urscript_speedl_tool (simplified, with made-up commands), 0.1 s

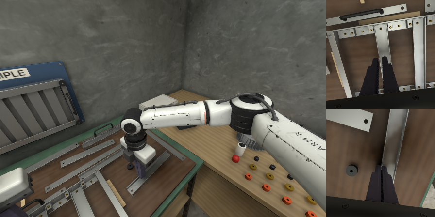R -85 485 305, 0 100 0, 76 0 -65, 1. L -336 417 115, 0 100 0, 71 0 71, 8. Base. Camera 512, 0 52 86, 100 0 0

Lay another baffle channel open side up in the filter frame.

right: speedl(in_tool([0.000, 0.000, -0.059, 0.00, 0.00, 0.00]), a=5)
right: rq_move(254)
left: speedl(in_tool([0.000, 0.000, 0.000, 0.00, 0.00, 0.00]), a=5)
left: rq_move(237)
set_base([0.000, 0.000, 0.00])
